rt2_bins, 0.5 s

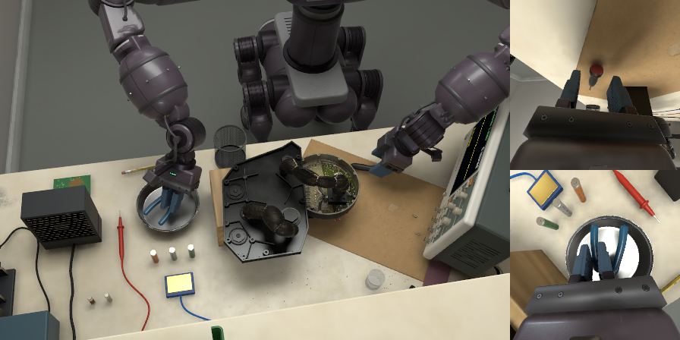R 704 -519 67, 51 -32 -80, -54 -84 0, 13. L 656 5 47, -13 -35 -93, 93 -38 1, 45. Camera 1289 -452 1138, -51 11 -85, 17 99 3

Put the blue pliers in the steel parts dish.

0 128 128 104 128 128 127 255 126 120 110 128 128 128 132
